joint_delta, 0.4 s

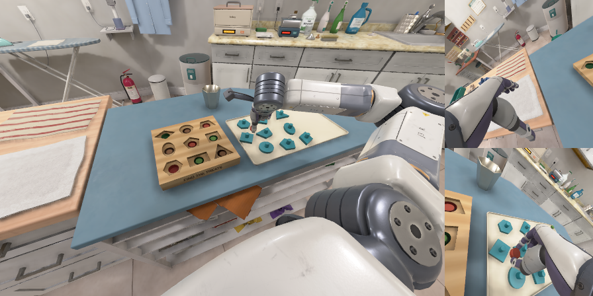R joints 113 82 -106 134 -121 97 -86, 433 -388 1032, 2 -3 -100, 70 -71 3, 10, tips 15 30 124, 15 65 126, 7 45 63, -10 42 56, -22 42 51. L joints 131 51 -95 104 -88 88 -127, 523 218 1253, 0 0 -100, -100 0 0, 96, tips 15 12 123, 21 -106 124, 4 -106 125, -13 -107 122, -28 -104 102. Torso joints 682. Base. Camera 117 -43 1393, 58 -37 -73, -53 -84 0

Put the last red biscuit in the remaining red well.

R517293475520572542702490t501510498i501490497m500500500r500499501l500500500 L501499501497502501499500 T498 B500500500
